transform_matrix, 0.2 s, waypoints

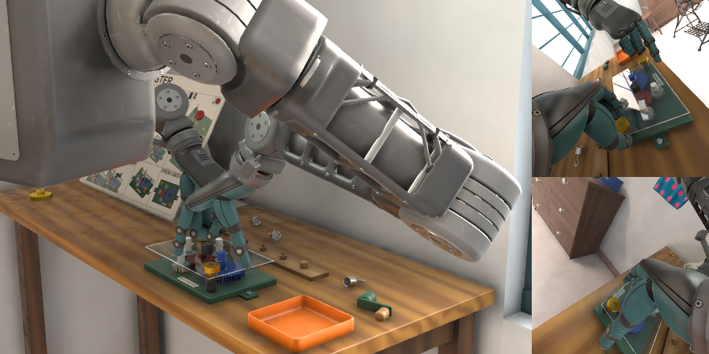R 349 4 871, -1 0 -100, -12 99 0, 72, tips 15 -12 123, 15 105 123, 6 44 74, -10 40 66. L 485 124 857, 0 0 -100, 13 99 0, 38, tips 15 -20 124, 24 -73 125, 6 -73 125, -10 -41 66. Base. Camera -546 -700 1278, 80 54 -24, 56 -83 -1
right matrix: -0.993 -0.121 -0.010 0.349 -0.121 0.993 0.000 0.004 0.010 0.002 -1.000 0.871; gripper: 0.072; thumb: 0.015 -0.012 0.123; index: 0.015 0.105 0.123; middle: 0.006 0.044 0.074; ring: -0.010 0.040 0.066
left matrix: -0.991 0.135 0.000 0.485 0.135 0.991 0.003 0.124 0.000 0.003 -1.000 0.857; gripper: 0.038; thumb: 0.015 -0.020 0.124; index: 0.024 -0.073 0.125; middle: 0.006 -0.073 0.125; ring: -0.010 -0.041 0.066
base: 0.000 0.000 0.000

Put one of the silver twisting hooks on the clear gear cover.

right matrix: -0.992 -0.042 -0.116 0.355 -0.043 0.999 0.007 -0.002 0.116 0.012 -0.993 0.885; gripper: 0.054; thumb: 0.015 0.002 0.125; index: 0.015 0.087 0.125; middle: 0.006 0.043 0.075; ring: -0.010 0.041 0.066
left matrix: -0.991 0.132 0.000 0.485 0.132 0.991 0.000 0.132 0.000 0.001 -1.000 0.878; thumb: 0.015 -0.021 0.124; middle: 0.006 -0.074 0.126; ring: -0.010 -0.041 0.065
